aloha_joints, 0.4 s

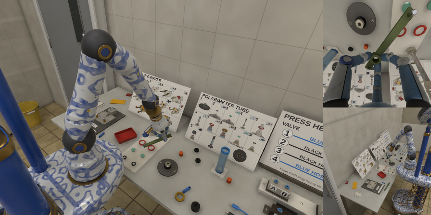R joints 33 15 17 137 -22 12 -52, 423 -114 956, 29 -9 -95, 55 83 8, 18, tips 0 -22 146, 13 9 145, -10 8 144. Torso joints 585. Base. Camera -164 -531 1631, 66 49 -57, 61 -79 2
[0.570, 0.257, 0.291, 2.395, -0.385, 0.208, -0.903, 0.13, 0.000, -0.022, 0.146, 0.013, 0.009, 0.145, -0.010, 0.008, 0.144, 0.585, 0.000, 0.000, 0.000]

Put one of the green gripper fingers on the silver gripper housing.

[0.352, 0.231, 0.388, 2.423, -0.402, 0.230, -0.829, 0.02, 0.000, 0.001, 0.134, -0.002, -0.011, 0.131, 0.001, -0.007, 0.135, 0.585, 0.000, 0.000, 0.000]
